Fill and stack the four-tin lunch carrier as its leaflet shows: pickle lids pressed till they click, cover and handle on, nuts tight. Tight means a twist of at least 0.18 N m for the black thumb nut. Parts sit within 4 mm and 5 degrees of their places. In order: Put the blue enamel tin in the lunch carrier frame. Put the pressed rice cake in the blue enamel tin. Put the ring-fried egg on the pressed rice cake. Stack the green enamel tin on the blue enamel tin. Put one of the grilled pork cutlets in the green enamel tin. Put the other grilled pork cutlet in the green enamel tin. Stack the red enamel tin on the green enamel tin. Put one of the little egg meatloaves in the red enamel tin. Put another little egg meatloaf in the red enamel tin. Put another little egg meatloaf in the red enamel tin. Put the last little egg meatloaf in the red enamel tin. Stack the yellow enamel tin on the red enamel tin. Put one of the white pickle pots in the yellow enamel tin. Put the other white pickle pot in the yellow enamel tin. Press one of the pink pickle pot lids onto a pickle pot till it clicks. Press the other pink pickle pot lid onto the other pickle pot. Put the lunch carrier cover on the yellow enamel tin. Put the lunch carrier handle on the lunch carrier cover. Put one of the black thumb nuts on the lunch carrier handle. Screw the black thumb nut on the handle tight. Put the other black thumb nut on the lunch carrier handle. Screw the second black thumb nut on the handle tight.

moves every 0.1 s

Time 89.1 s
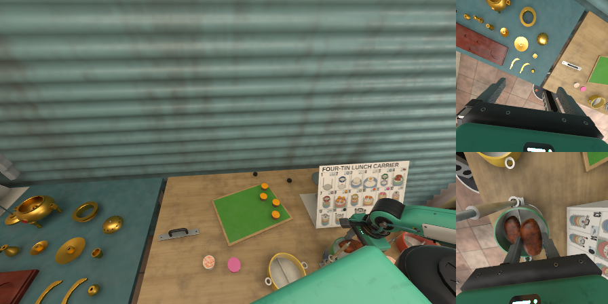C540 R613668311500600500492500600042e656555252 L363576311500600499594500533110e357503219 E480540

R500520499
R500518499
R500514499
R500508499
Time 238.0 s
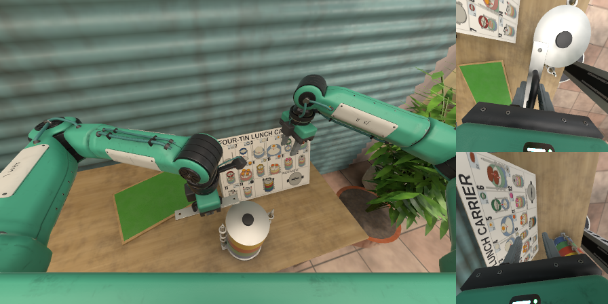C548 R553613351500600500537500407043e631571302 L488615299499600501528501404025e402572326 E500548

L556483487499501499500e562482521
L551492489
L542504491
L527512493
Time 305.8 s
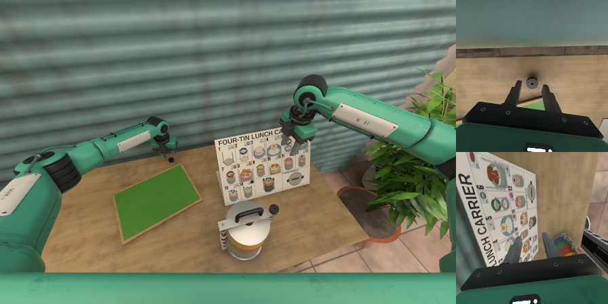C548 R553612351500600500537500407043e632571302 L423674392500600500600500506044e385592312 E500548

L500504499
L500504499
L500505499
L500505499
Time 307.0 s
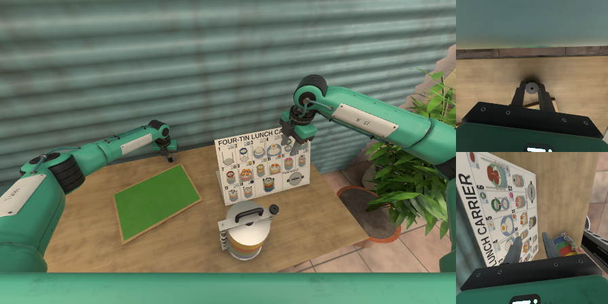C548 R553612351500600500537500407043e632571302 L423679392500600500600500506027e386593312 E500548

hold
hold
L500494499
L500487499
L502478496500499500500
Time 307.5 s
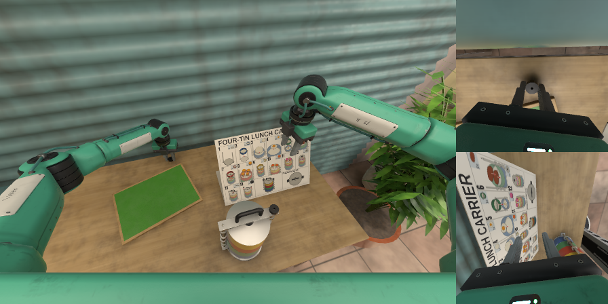C548 R553612351500600500537500407043e632571302 L423677392500600500600500506027e385592312 E500548

L506470491
L513467481500497500500
L522468467499494500500e484487493
L529472458499492500500
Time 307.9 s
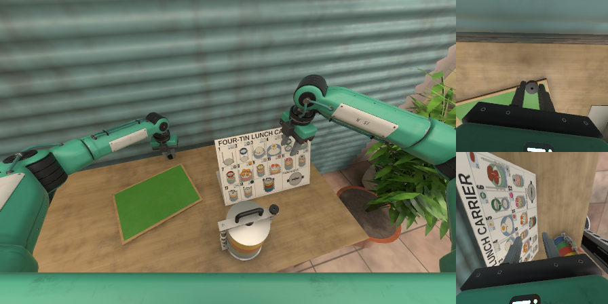C548 R553613351500600500537500407043e632571302 L429663384500600500599500512027e378587309 E500548

L532475455500492500500
L532477454499492500500
L533477453499491499500
L533477454499491499500e497496499
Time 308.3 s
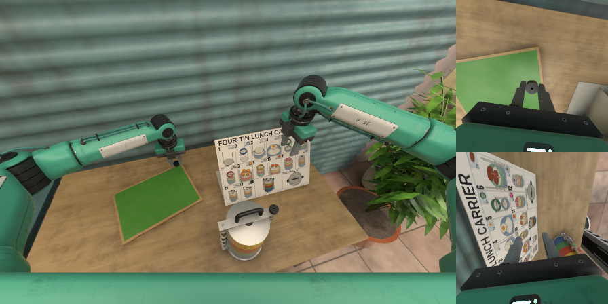C548 R553613351500600500537500407043e632571302 L443653364500600501597500524027e372585305 E500548

L533477453499492500500e500496502
L533477453499492500500e503498504
L533477454499492500500
L533477454499492500500
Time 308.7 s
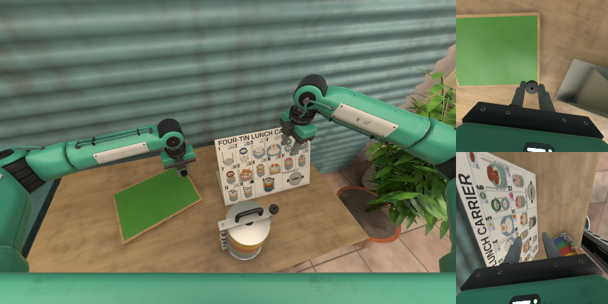C548 R553612351500600500537500407043e632571302 L457642344500600500593500536027e373584306 E500548

L533477454500491499500
L533477453500491499500
L533477454499492500500e522500517
L533477453499492500500e528499520
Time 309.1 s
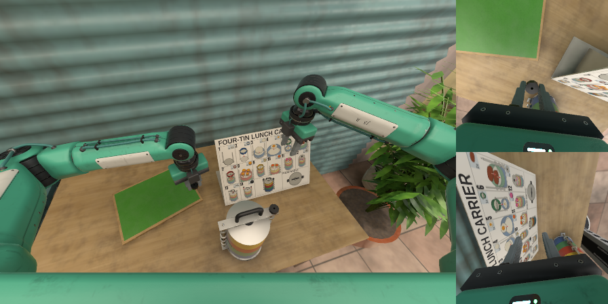C548 R553613351500600500537500407043e632571302 L471632324500600501588500548027e380584312 E500548

L533478453499492500500
L533477454500492500500e537496524
L532476454500492500500e541482527
L529479457499492500500e541482524
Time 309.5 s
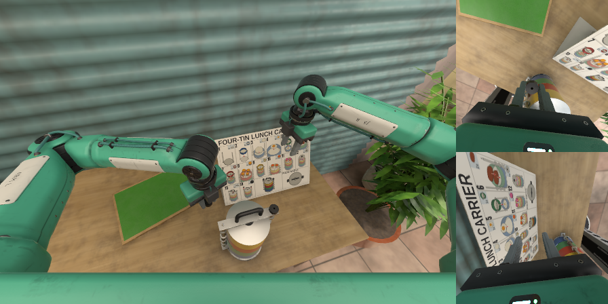C548 R553612351500600500537500407043e631571302 L485622304500600501581500559027e397581322 E500548

L527481460499493499500e543479520
L521485469499495499500e535478515
L514490479499497500500e523485510
L506495489499498500500e511494504
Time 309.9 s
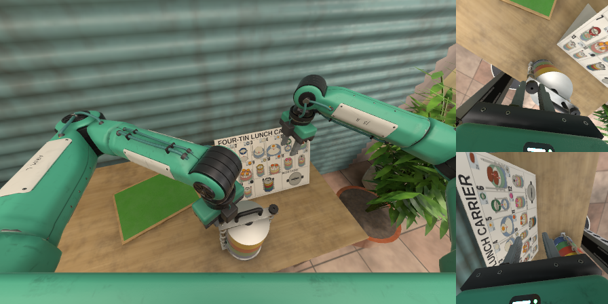C548 R553613351500600500537500407043e631571302 L495616291500600500576500565027e412573329 E500548

L501497496e504500500
hold
hold
hold
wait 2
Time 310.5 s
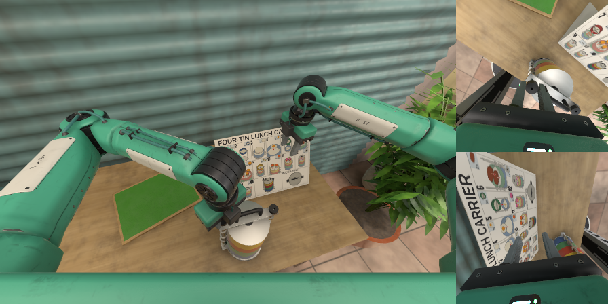C548 R553613351500600500537500407043e631571302 L495615290500600500575500566027e413573330 E500548

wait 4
L499500498
L498500498
hold
hold
L499500499
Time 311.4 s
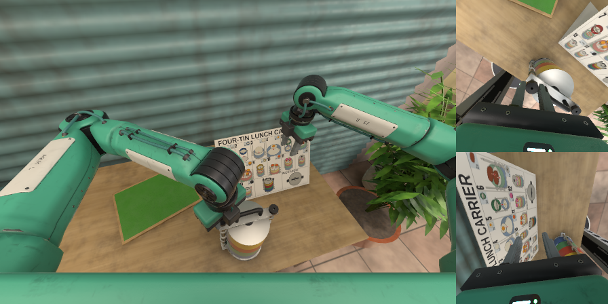C548 R553613351500600500537500407043e631571302 L495616290500600500575500566027e413573330 E500548

L499505500501500500500
L499509500
L498509499
L499508500
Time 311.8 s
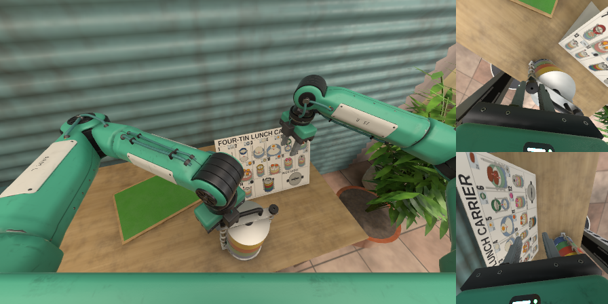C548 R553613351500600500537500407043e631571302 L495619290500600500575500566027e413575329 E500548

L499505499
hold
hold
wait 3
L499501499500510500500
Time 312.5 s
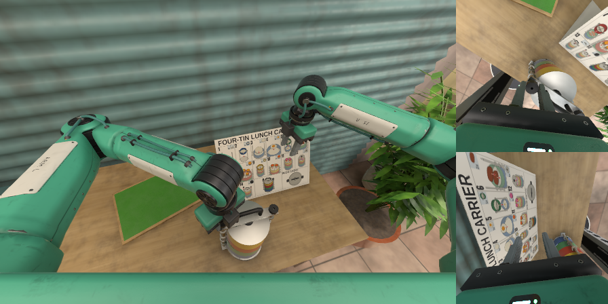C548 R553613351500600500537500407043e631571302 L495620290500600500575500566027e412576329 E500548

L499501499500529500500
L499501500501541500500
L498500500501544500500
L498500500501545501500
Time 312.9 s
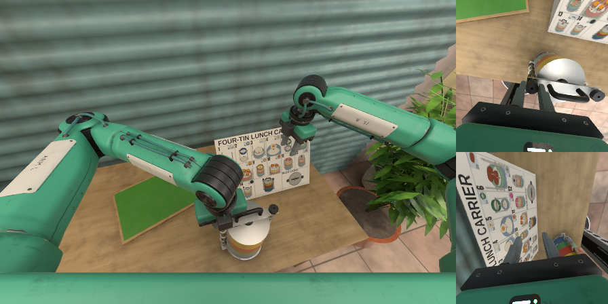C548 R553613351500600500537500407043e631571302 L495620290501600500598499517027e412574329 E500548

L499500500501546501500
L499501500500546501500
L498501500500545501500
L498501500501545500500
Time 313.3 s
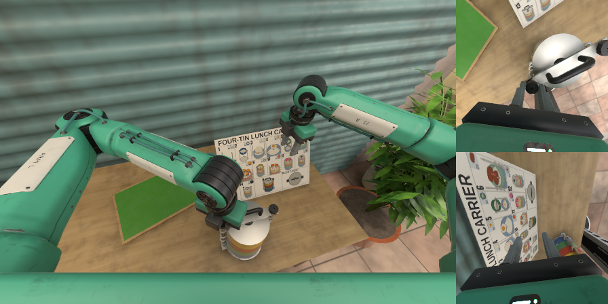C548 R553613351500600500537500407043e631571302 L495621290500600500586500449027e412571330 E500548

L499501500501545500500
L499501500501545501500
L499502500501545501500
L499501500501546501500
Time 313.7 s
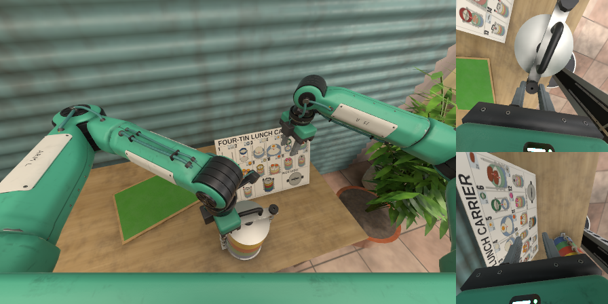C548 R553613351500600500537500407043e631571302 L495621290501600500534500406027e412569330 E500548

L499501500501546501500
L499501500501545501500
L499501500501545501500
L499501500501545500500
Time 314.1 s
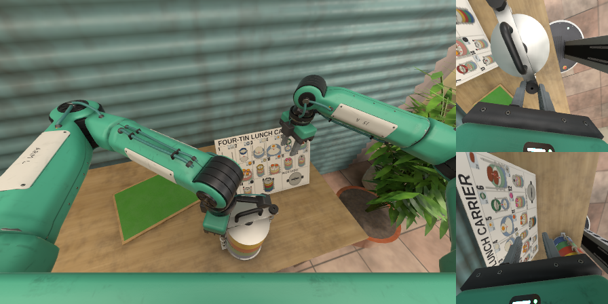C548 R553613351500600500537500407043e631571302 L495621290500600500466500406026e412566330 E500548

L499501500501545500500
L499501500501545501500
L499501500501545500500
L499501500501545500500
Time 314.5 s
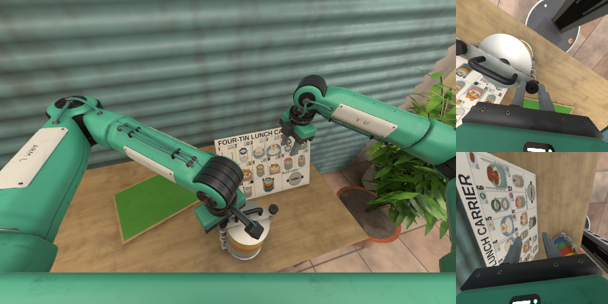C548 R553613351500600500537500407043e631571302 L495621290500600500414500449026e412564330 E500548

L499501500501546501500
L499501500501545501500
L499501500501545500500
L499501500500546500500
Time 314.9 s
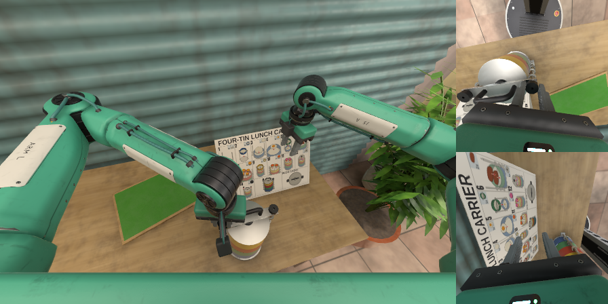C548 R553613351500600500537500407043e631571302 L495621290501600500401501517026e412561331 E500548

L499501500501545501500
L498501500501544501500
L498501500501545501500
L498501500501545501500
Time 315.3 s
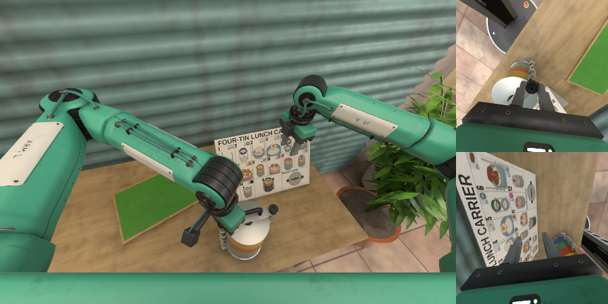C548 R553613351500600500537500407043e631571302 L495621290501600500435500576026e412559331 E500548

L498501500501545501500
L498501500501546501500
L498501500501546501500
L498501500501537501500
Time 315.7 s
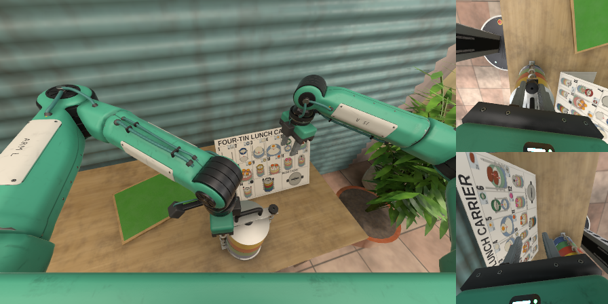C548 R553613351500600500537500407043e631571302 L495621290501600500499500600026e412557331 E500548

L498501500501520501500
hold
L498501500501501500500
hold
